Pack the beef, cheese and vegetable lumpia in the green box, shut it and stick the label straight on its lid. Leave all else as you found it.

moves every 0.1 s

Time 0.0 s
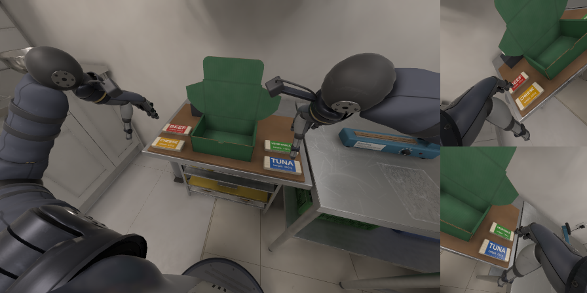C545 R554567326500600500538500592096t515488623i521606624m504606625r487607622l472604602e616533267 L440570347500600500462500408096t515512623i521394624m504394625r487393622l472396602e382576292 E523545

hold
hold
R498502499499500502500
R495504498498500505500
R492507498497500508500e504505498
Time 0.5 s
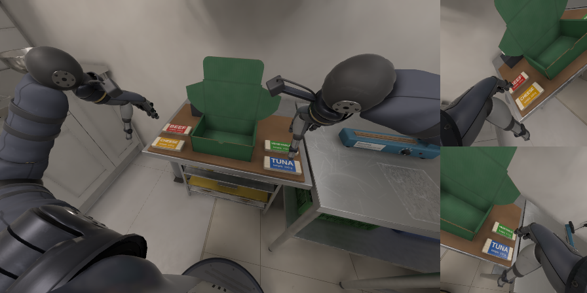C545 R552568325495600498538504592096t515488623i521606624m504606625r487607622l472604602e617534267 L440570347500600500462500408096t515512623i521394624m504394625r487393622l472396602e382576292 E523545

R489510497495500512500e504505497
R486511495494500515500e504507497
R482511493492500518500e506512497
R479510492491501522500e506513496
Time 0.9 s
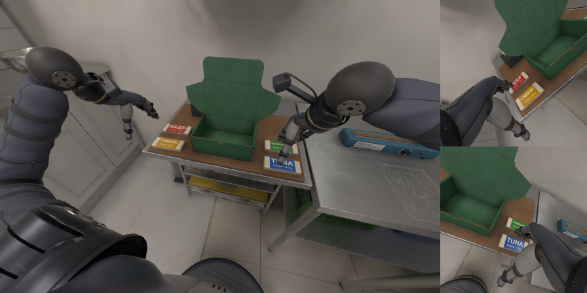C545 R545573322472595488535522591096t515488623i521606624m504606625r487607622l472604602e618537266 L440570347500600500462500408096t515512623i521394624m504394625r487393622l472396602e382576292 E523545

R477508492490503526500e508516494
R474504491488505529500e509518493
R473499492486506532500e508518493
R473493493485508535500e509520491
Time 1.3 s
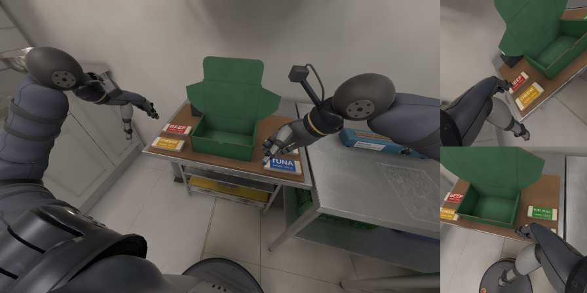C545 R532573318433570476525552582096t515488623i521606624m504606625r487607622l472604602e622544264 L440570347500600500462500408096t515512623i521394624m504394625r487393622l472396602e382576292 E523545

R476485496484511538500e509520489
R480478501482514540500e510521488
R487472508479516542500e510522486
R497467515477519544500e509523485
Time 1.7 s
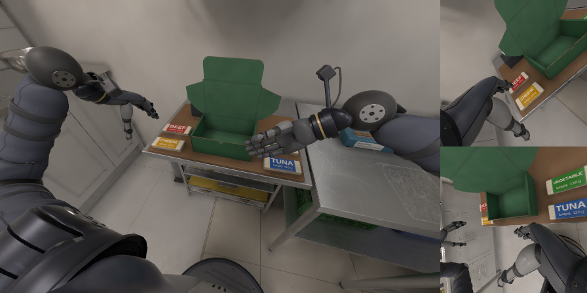C545 R523560320402512482499581559096t515488623i521606624m504606625r487607622l472604602e625553259 L440570347500600500462500408096t515512623i521394624m504394625r487393622l472396602e382576292 E523545

R509465524476522545500e509523483
R523466532474525546500e509523481
R537469540471527548500e507522482
R551473545468528550500e506521482
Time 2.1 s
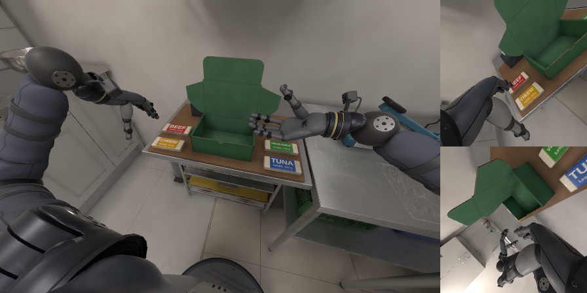C545 R535543337419448528457584532096t515488623i521606624m504606625r487607622l472604602e629562251 L440570347500600500462500408096t515512623i521394624m504394625r487393622l472396602e382576292 E523545

R560478546466528551500e505519483
R562481544465526553500e503514488
R559483538464522556500e500510495
R553486530464518559500
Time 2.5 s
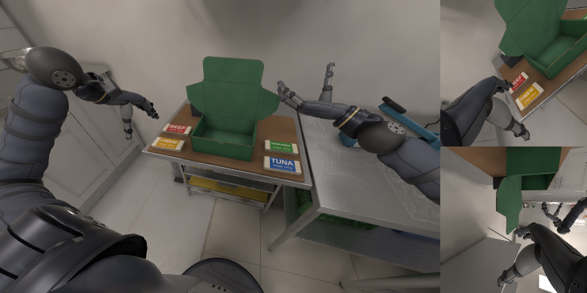C545 R564535357489439579412542520096t515488623i521606624m504606625r487607622l472604602e630568246 L440570347500600500462500408096t515512623i521394624m504394625r487393622l472396602e382576292 E523545

R546491523466514560500
R539499516468511560500e497504504
R532508511469510560500e497503505
R526515505471510559500e497503505
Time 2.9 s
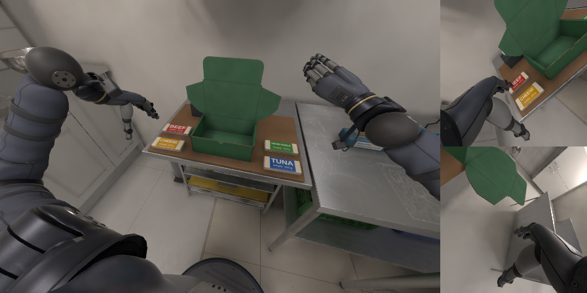C545 R582539364535498594411470533096t515488623i521606624m504606625r487607622l472604602e629569248 L440570347500600500462500408096t515512623i521394624m504394625r487393622l472396602e382576292 E523545

R519521500472510558500e497502505
R512524495472510556500e497503504
R506527491473510553500e497503504
R500528487474512549500e497502505
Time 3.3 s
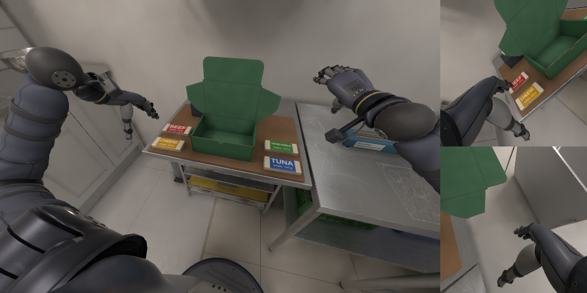C545 R586552361524561576461435565096t515488623i521606624m504606625r487607622l472604602e628571249 L440570347500600500462500408096t515512623i521394624m504394625r487393622l472396602e382576292 E523545

R497527483474513546500e497502505
R496525480474514540500
R498524479475515532500
R503522480477515523500
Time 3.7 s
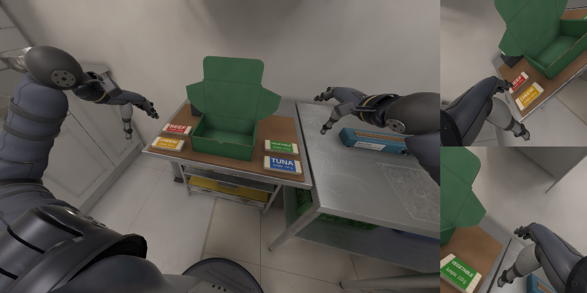C545 R584564351494589545510456589096t515488623i521606624m504606625r487607622l472604602e627572251 L440569347500600500462500408096t515512623i521394624m504394625r487393622l472396602e382576292 E523545

R509521482479515515500
R513518484482514508500e497499505
R516516486484512502500e496500506
R518514487485510498500e497499506
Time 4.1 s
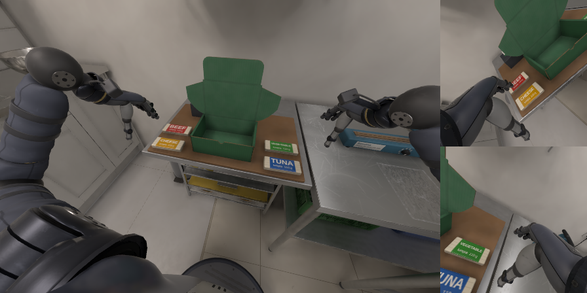C545 R590573343491597522531482593096t515488623i521606624m504606625r487607622l472604602e626572253 L440570347500600500462500408096t515512623i521394624m504394625r487393622l472396602e382576292 E523545

R518512488486509497500e498499505
R516509488488508496500e498499504
R514507489490507496500e498498504
R512506491492505497500e499500502
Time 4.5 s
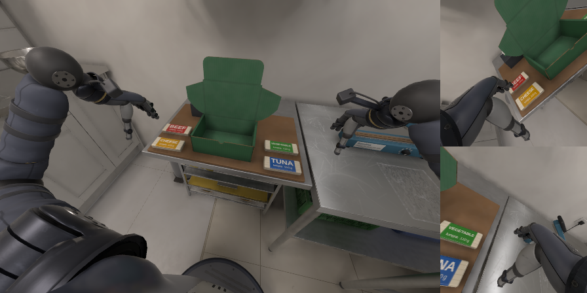C545 R596577338498600506541495591096t515488623i521606624m504606625r487607622l472604602e625571254 L440570347500600500462500408096t515512623i521394624m504394625r487393622l472396602e382576292 E523545

R509504493494504498500
R506503495495503498500
R504502497497502498500
hold
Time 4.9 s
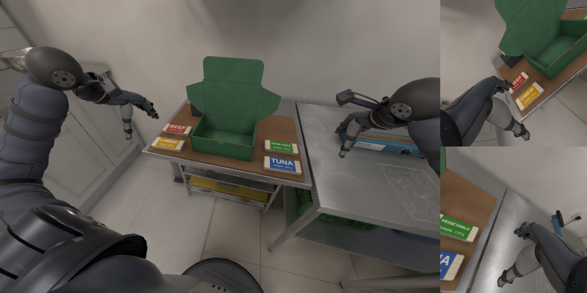C545 R599578336500600500545500589096t515488623i521606624m504606625r487607622l472604602e625571255 L440570347500600500462500408096t515512623i521394624m504394625r487393622l472396602e382576292 E523545

R501500499
hold
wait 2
B500500506
B500500520
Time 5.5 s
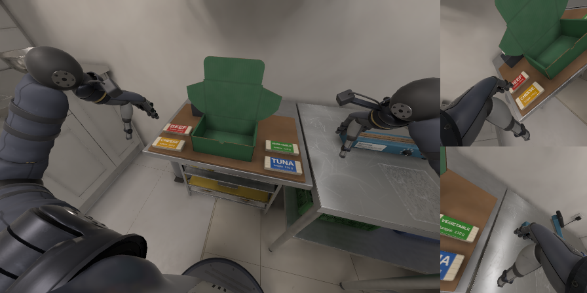C545 R599578336500600500545499589096t515488623i521606624m504606625r487607622l472604602e625571254 L440570347500600500462500408096t515512623i521394624m504394625r487393622l472396602e382576293 E523545

R499500500 B500500538
R497499501 L498500499 B500500553
B500500561
B500500560
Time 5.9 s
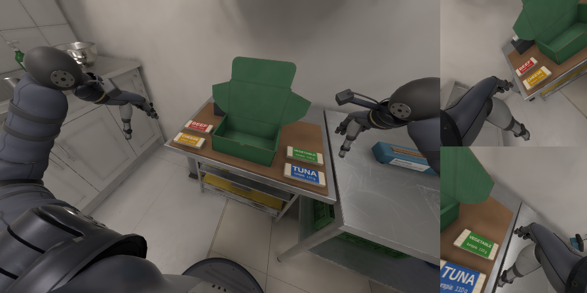C545 R599577336500600500545499589096t515488623i521606624m504606625r487607622l472604602e626571252 L440570346500600500462500408096t515512623i521394624m504394625r487393622l472396602e384576294 E523545

R500500500 B500500552
B500500538
R501500499 B500500519
R502500499
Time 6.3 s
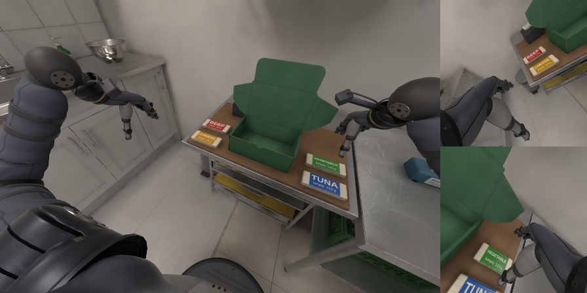C545 R599577336501600500545499589096t515488623i521606624m504606625r487607622l472604602e625571255 L440570346500600500462500408096t515512623i521394624m504394625r487393622l472396602e383576292 E523545

R503500498 L502500501
R502501499
L500499500
hold
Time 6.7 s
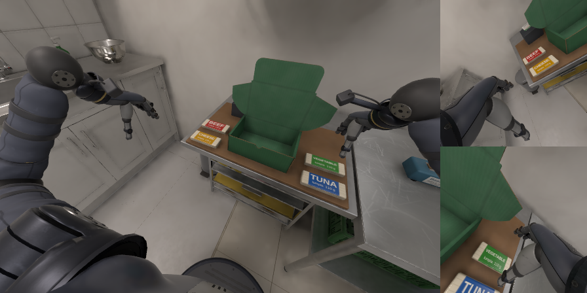C545 R599578336500600500545499589096t515488623i521606624m504606625r487607622l472604602e625571255 L440569347500600500462500408096t515512623i521394624m504394625r487393622l472396602e382576292 E523545

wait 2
E496500
E476498
E446496
E419493
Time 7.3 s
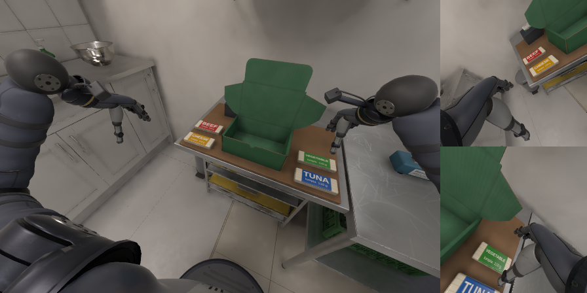C544 R590578343500600500537499593096t515488623i521606624m504606625r487607622l472604602e623571265 L430570341500600500469500405096t515512623i521394624m504394625r487393622l472396602e377576281 E518545

E409493
E422494
E450496
hold
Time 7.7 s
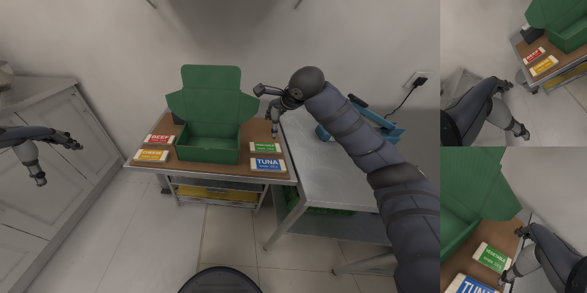C543 R547578366500600501504499600096t515488623i521606624m504606625r487607622l472604602e604572302 L398570310500600500503500400096t515512623i521394624m504394625r487393622l472396602e367577237 E498543

hold
hold
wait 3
L500500500
L499501502500500499500
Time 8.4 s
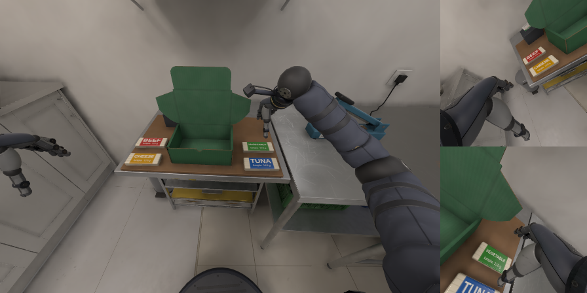C543 R543578367500600501501499600096t515488623i521606624m504606625r487607622l472604602e602572306 L395570307500600500506500400096t515512623i521394624m504394625r487393622l472396602e367577232 E497543

L498503506500499498500e501505503
L497505511501498496500e503509507
L495508517501498495500e505513512
L495511522501498494500e507515516
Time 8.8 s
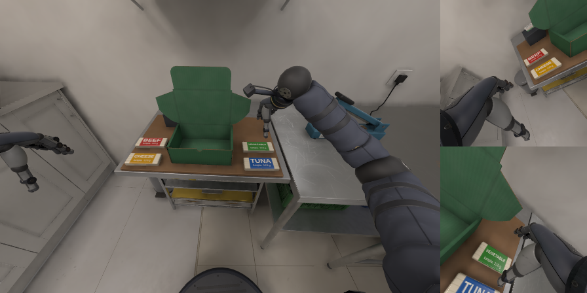C543 R543578367500600501501499600096t515488623i521606624m504606625r487607622l472604602e602572306 L394572311505600501508500400096t515512623i521394624m504394625r487393622l472396602e368580235 E497543

L497513528501497493500e509517521
L500516534501498492500e511518526
L504518540500499493500e513517531
L510518544500500494500e515515536
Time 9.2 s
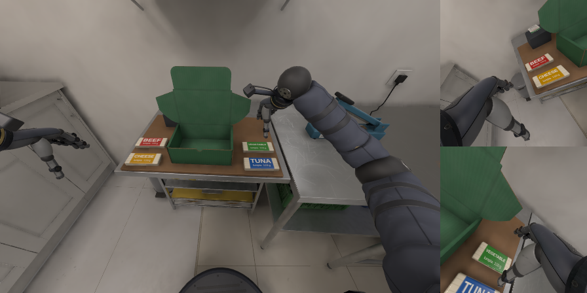C543 R543578367500600501501499600096t515488623i521606624m504606625r487607622l472604602e602572306 L394579326516599501511499401096t515512623i521394624m504394625r487393622l472396602e373587246 E497543

L516517548500501496500e517512540
L523515550500502498500e519508543
L528512550499503500500
L532509549500503503500
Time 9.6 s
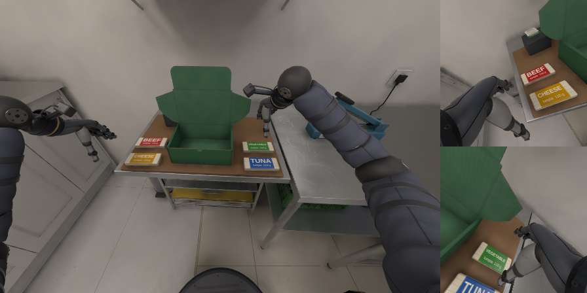C543 R543578367500600501501499600096t515488623i521606624m504606625r487607622l472604602e602572306 L403585346520598499508497400096t515512623i521394624m504394625r487393622l472396602e381590264 E497543

L534505547501504505500e522493541
L534501542501504507500e521488539
L532498537501504508500e519486534
L529496531502504508500e517486529
